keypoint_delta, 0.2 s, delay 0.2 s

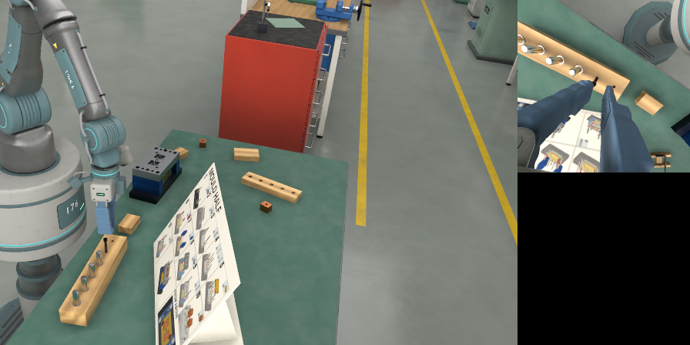R -294 813 981, 1 100 -8, -6 8 100, 19. Base. Camera 924, 6 53 84, 99 -11 0

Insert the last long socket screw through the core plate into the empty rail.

R498502483499499498499500498 B500500500
